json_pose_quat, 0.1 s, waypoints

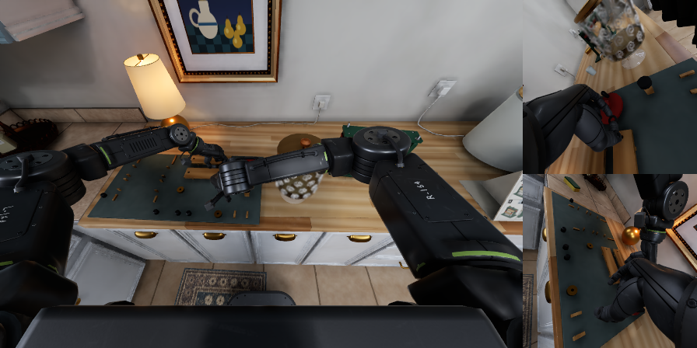R 426 106 174, 0 0 -100, 76 65 0, 28, tips 12 11 105, 13 67 105, 5 36 63, -8 34 55, -18 33 50. L 581 151 132, 0 0 -100, -37 93 0, 5, tips 15 -25 91, 15 -48 92, 5 -37 55, -9 -35 49, -18 -34 45. Base. Head 0 52. Camera 130 -27 659, 61 1 -79, 0 -100 -2
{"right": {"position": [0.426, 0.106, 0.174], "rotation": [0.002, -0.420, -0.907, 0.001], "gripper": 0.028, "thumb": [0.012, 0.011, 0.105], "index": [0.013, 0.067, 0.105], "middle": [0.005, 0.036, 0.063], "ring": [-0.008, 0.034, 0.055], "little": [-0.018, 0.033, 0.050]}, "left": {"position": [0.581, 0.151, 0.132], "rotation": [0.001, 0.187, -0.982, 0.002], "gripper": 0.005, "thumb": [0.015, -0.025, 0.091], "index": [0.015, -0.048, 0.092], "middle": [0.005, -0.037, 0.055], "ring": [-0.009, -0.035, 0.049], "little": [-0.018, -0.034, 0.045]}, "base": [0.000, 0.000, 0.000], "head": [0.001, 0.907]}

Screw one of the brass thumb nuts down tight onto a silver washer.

{"right": {"position": [0.427, 0.140, 0.094], "rotation": [0.003, -0.419, -0.908, 0.000], "gripper": 0.029, "thumb": [0.013, 0.010, 0.105]}, "left": {"rotation": [0.000, 0.186, -0.983, 0.002], "gripper": 0.000, "thumb": [0.015, -0.029, 0.089], "index": [0.017, -0.043, 0.089]}, "head": [-0.003, 0.907]}
